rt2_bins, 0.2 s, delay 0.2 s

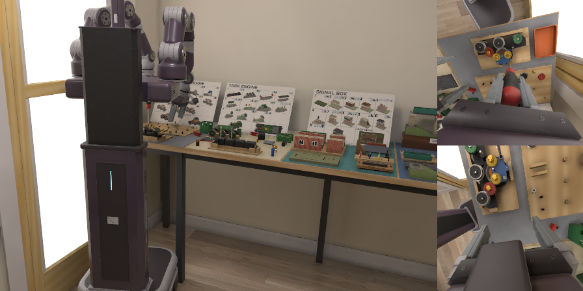R 367 -145 113, 9 29 -95, 96 -30 0, 94. L 425 16 197, -1 0 -100, 62 79 -1, 30. Base. Camera -1618 -545 507, 96 8 -26, 9 -100 3

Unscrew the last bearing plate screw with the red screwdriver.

0 128 128 128 128 128 128 0 127 128 128 129 127 218 199 128 128 128
